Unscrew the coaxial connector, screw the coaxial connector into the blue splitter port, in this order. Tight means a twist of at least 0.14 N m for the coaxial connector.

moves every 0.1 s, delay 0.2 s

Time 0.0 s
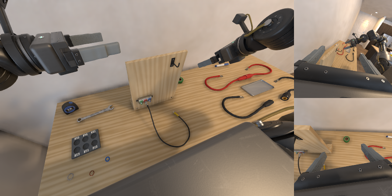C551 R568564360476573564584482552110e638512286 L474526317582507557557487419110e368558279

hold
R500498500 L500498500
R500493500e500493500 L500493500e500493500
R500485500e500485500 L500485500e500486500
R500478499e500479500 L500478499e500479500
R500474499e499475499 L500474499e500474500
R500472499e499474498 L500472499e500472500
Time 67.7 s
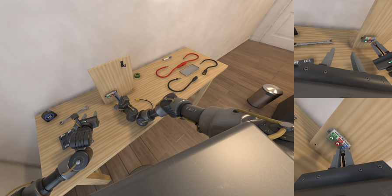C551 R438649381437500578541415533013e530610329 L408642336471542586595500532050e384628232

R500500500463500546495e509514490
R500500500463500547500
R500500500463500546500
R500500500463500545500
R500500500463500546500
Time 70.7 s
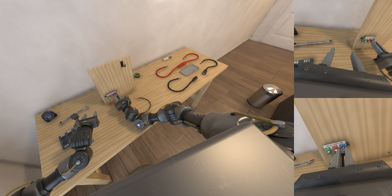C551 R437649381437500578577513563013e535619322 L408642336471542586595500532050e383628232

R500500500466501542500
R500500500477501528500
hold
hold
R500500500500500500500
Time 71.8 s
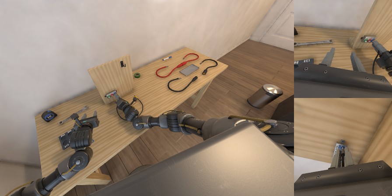C551 R438649381437500578539586532013e537626315 L408642336471542586595500532050e383628232

R500500500535500456500
R500500500537500454500
R500500500537500454500
R500500500537500455500
R500500500537500455500
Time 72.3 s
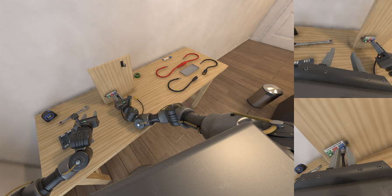C551 R438649381437500578576518562020e536620321 L408642336471542586595500532050e384628232

R499500500537500454500e489482513
R500500501537500454500
R500499501534500458496
R500500500521500475500
R500500500504500495491
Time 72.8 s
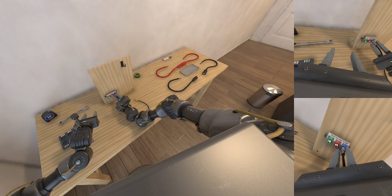C551 R438649381437500578551425541020e531612328 L408642336471542586595500532050e384628232

R500500500484500519500
R500500500470500536500
R500500500464500544500
R500500500463500546495
R500500500463500547500e507514488
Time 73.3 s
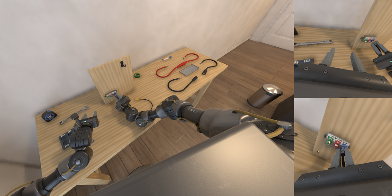C551 R437649381437500578564443552013e531612327 L408642336471542586595500532050e383628232

R500500500463500547500
R500500500463500546500
R500500500463500545500
R500500500463500546500
R500500500466501542506
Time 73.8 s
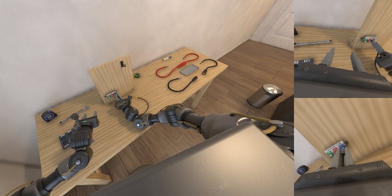C551 R437649381437500577570543557013e535620321 L408642336471542586595500532050e383628232

R500500500479501526500
R500500500496500504510
R500500500515500481507
R501500500529500464500e497487516
R500500500536500455500
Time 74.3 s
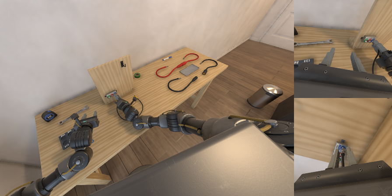C551 R438649381437500578543583535023e537625315 L408642336471542586595500532050e384628232

R500500500538500454500
R500500500537500454500
R500500500537501454500
R500499501537501455500
R500500500537500455500e490483513
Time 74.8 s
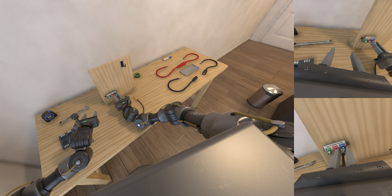C551 R438649381437500578578497563020e535618323 L408642336471542586595500532050e384628232

R500500501537500454500
R500500501534500457496
R500500500520500475500
R500500500503500496492
R500500500484500519500
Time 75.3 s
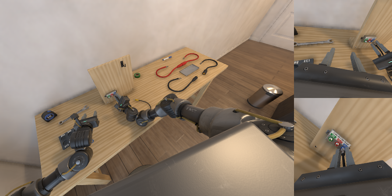C551 R438649381437500578541415533016e530610328 L408642336471542586595500532050e384628232

R500500500471500536500
R500500500464500545500
R500500500463500546495
R500500500463500547504e507514488
R500500500463500546500
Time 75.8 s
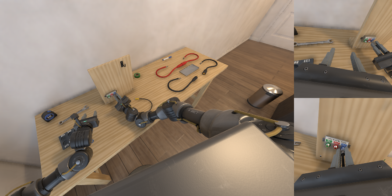C551 R437649381437500578572461558013e532614326 L408642336471542586595500532050e383628232

R500500500463500546500
R500500500463500546500
R500500500463500546500
R500500500465500543507
R500500500479501526500
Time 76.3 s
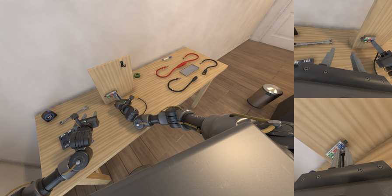C551 R437649381437500578562560550013e536622319 L408642336471542586595500532050e383628232

R500500500497501504510
R500500500516500480507
R500500500529500464500e497486516
R500500500535500456500
R500500500537500454500
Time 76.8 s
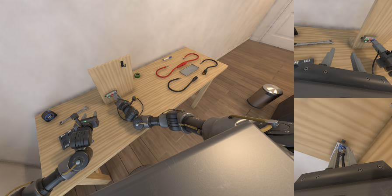C551 R438649381437500578554572543023e537625316 L408642336471542586595500532050e384628232

R500500500537500454500
R500500500537500454500
R500500501537500454500
R500500501537500454500
R500499501537500455500e489482513
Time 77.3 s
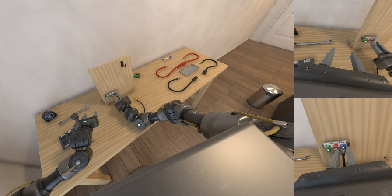C551 R438649381437500578576477561020e534617324 L408642336471542586595500532050e384628232

R500500500534500458496
R500499500521500475500
R500500500504500495488
R500500500484500519500
R500500500470500536500
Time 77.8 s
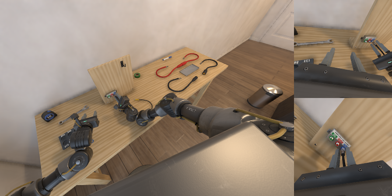C551 R438649381437500578540414531013e530610329 L408642336471542586595500532050e384628232

R500500500464500545500
R500500500463500547500
R500500500463500547500
R500500500463500546500e507513488
R500500500463500546504
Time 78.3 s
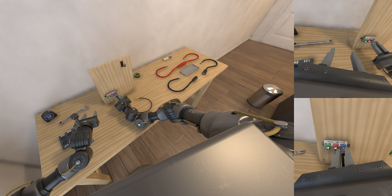C551 R437649381437500578576481562012e533616325 L408642336471542586595500532050e383628232

R500500500463500546500
R500500500463500546500
R500500500465500543500
R500500500478500528500
hold
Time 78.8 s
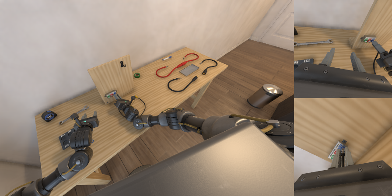C551 R437649381437500578551575542013e536623318 L408642336471542586595500532050e383628232

R500500500498500502500
hold
hold
R500500500502500497507
R500500500506500493510
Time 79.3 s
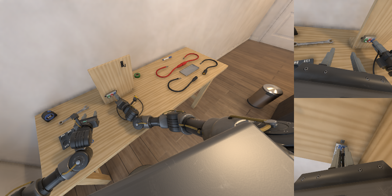C551 R438649381437500578537588530013e537626315 L408642336471542586595500532050e383628232

R500500500517500479507
R500500500529500464500e497487515
R500500500536500456500
R500500500537500454500
R500500500537501454500
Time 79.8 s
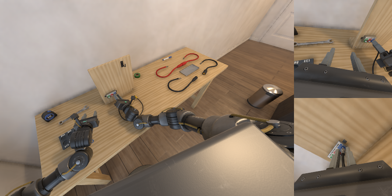C551 R438649381437500578564557552020e537623318 L408642336471542586595500532050e383628232

R500500500537501454500
R499500500537500455500e490483514
R500500500537499455500
R500499501537500454500
R500500501534500458496
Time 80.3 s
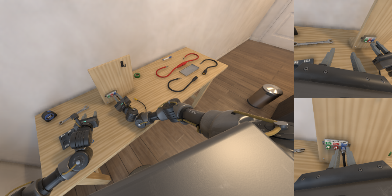C551 R438649381437500578571457557020e533615325 L408642336471542586595500532050e384628232

R500500500520500475500
R500500500503500496489
R500500500484500519500
R500500500471500536500
R500500500465500544500
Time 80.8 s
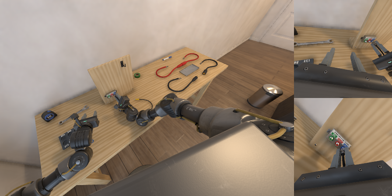C551 R438649381437500578544417535013e530610329 L408642336471542586595500532050e384628232

R500500500463500546495
R500500500463500546500e508513489
R500500500463500546504
R500500500463500546500
R500500500463500546500
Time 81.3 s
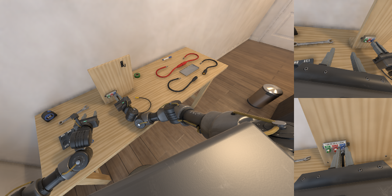C551 R437649381437500578578502563013e534617324 L408642336471542586595500532050e383628232

R500500500463500546500
R500500500466501542507
R500500500479501525500
R500500500496500504510
R500500500515500481507e499492510
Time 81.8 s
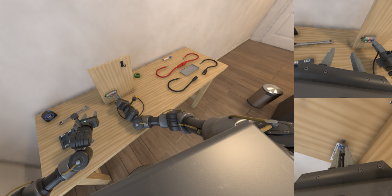C551 R437649381437500578542584534013e537625316 L408642336471542586595500532050e383628232

R501500500529500464500
R500500500536500456500
R500500500537500454500
R499500500537500455500
R500500501537500454500
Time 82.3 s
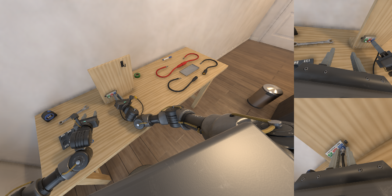C551 R438649381437500578572539558020e536621320 L408642336471542586595500532050e383628232

R500500500537500454500e491483514
R500500500537500454500
R500499501537500455500
R500500501534500458496
R500499500520500475500
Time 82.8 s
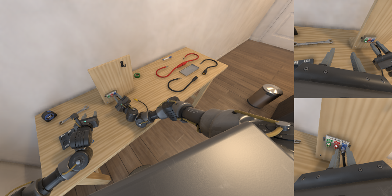C551 R438649381437500578562439550020e532614326 L408642336471542586595500532050e383628232

R500500499503500496488
R500500500484500519500
R500500500471500536500
R500500500465500544500e508514490
R500500500463500546500
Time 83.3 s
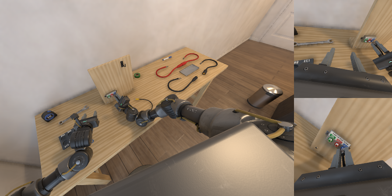C551 R437649381437500578553427543012e531611328 L408642336471542586595500532050e383628232

R500500500463500547500
R500500500463500547500
R500500500463500546500
R500500500463500546500
R500500500463500545500e505512486
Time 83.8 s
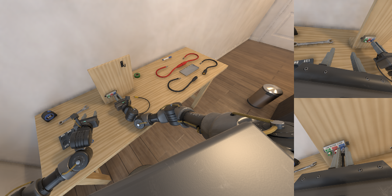C551 R437649381437500578576523561012e534619322 L408642336471542586595500532050e383628232

R500500500466500542507
R500500500480500526500
R500500500497500505510
R500500500515500481507
R500500500529500463500
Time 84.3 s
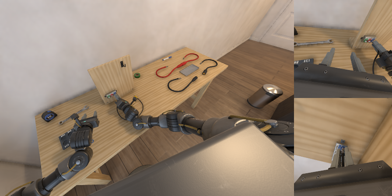C551 R437649381437500578539586532019e537625315 L408642336471542586595500532050e383628232

R501500500536501456500
R501500500537501455500e493485517
R500500500537500454500
R499500501537500454500
R500500500537500454500
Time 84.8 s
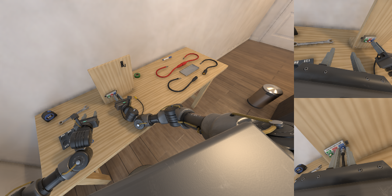C551 R438649381437500578576519562020e535620321 L408642336471542586595500532050e383628232

R500500500536500455500
R500499501537500455500
R500499501534500458496
R500500500521500474500
R500500499503500495489
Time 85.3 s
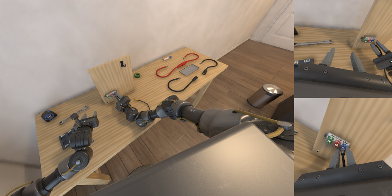C551 R438649381437500578551425541020e532612327 L408642336471542586595500532050e383628232

R500500499484500519500e502504497
R500500500471500536500
R500500500464500545500
R500499500463500546495
R500499500463500547504
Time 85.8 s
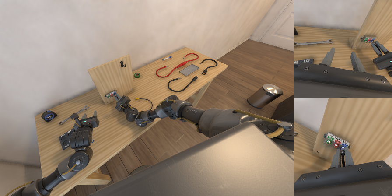C551 R437649381437500578564442551013e531612328 L408642336471542586595500532050e383628232

R500499500463500547500
R500499500463500547500
R500499500463500546500e505513487
R500499500463500546500
R501500500466500543500
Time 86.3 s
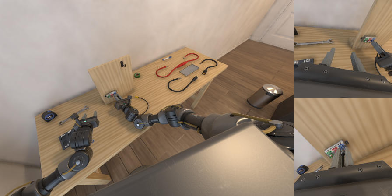C551 R437649381437500578570542557012e536621320 L408642336471542586595500532050e383628232

R501500500478501528500
R501500500491501511500
hold
R500500500500500500500
hold
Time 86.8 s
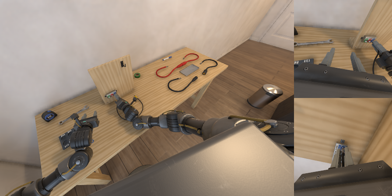C551 R438649381437500578538588530012e537625315 L408642336471542586595500532050e384628232

R500500500501500499507
R501500500503500497500
R501500500511500487510
R500500500524500471507
R500500500533500459500
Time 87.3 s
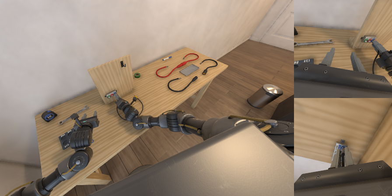C551 R438649381437500578541585533020e537625315 L408642336471542586595500532050e384628232

R500499500536500455500e495484518
R500500500537500454500
R499500500537500454500
R499500500537500454500
R500500500537500454500
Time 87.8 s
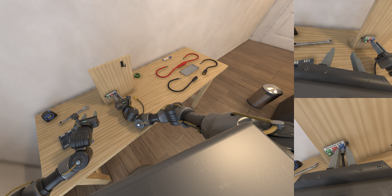C551 R438649381437500578577508563020e535619322 L408642336471542586595500532050e384628232

R500500500537500454500
R500500500537500455500e488483512
R500500501528500466496
R500499501512500485500
R500500500493500508489
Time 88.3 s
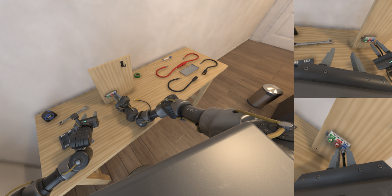C551 R438649381437500578545419536020e531611328 L408642336471542586595500532050e383628232

R501500500477500529500
R501500500467500541500
R501500500463500546500
R501500500462500547500
R501500499462500547500
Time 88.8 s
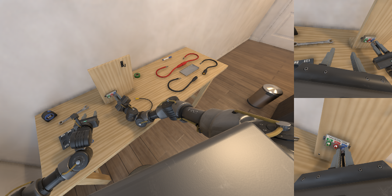C551 R437649381437500578568451555013e532613327 L408642336471542586595500532050e383628232

R501500499463500546500e506514487
R500500499462500546500
R500500499462500546500
R500500499463500547500
R500500499472501536507
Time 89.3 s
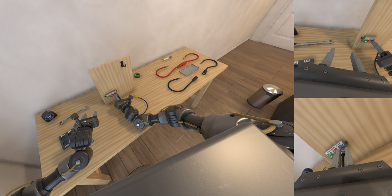C551 R437649381437500578567551554013e536621320 L408642336471542586595500532050e383628232

R501500499487501516500
R500500499506500492510
R500500499522500472507
R501500500533500459500e496485517
R500500500537500454500
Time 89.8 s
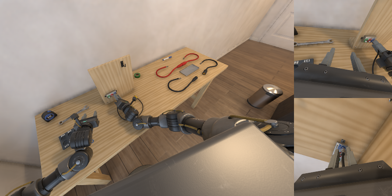C551 R438649381437500578548578539023e537625315 L408642336471542586595500532050e384628232

R500500501537500454500
R499500501537500454500
R500500500537500455500
R500499500537500454500
R500500500537500454500
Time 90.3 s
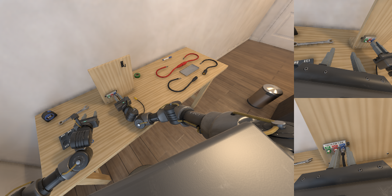C551 R438649381437500578577487562020e535618323 L408642336471542586595500532050e384628232

R500500501537500454500e489482513
R500500501528500465496
R500499501512500485500
R500500499493500508492
R500500499477500529500
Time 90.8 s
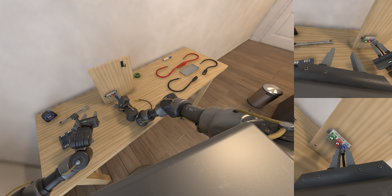C551 R438649381437500578540414532016e530610329 L408642336471542586595500532050e384628232

R500500499467500542500
R500500499463500546500
R500500499462500547495
R500500499462500547504e508514489
R501500499463500547500
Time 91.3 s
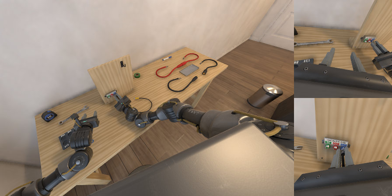C551 R437649381437500578574470560012e533615325 L408642336471542586595500532050e383628232

R501500499463500547500
R501500499462500547500
R500500499463500546500
R501500500472500535507
R501500499487500516500
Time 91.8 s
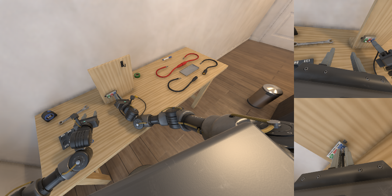C551 R437649381437500578557568546013e536622318 L408642336471542586595500532050e383628232

R501500499505500493510
R501500499523500472507
R500499500533500459500e495485516
R500500501536500455500
R499500501537500455500
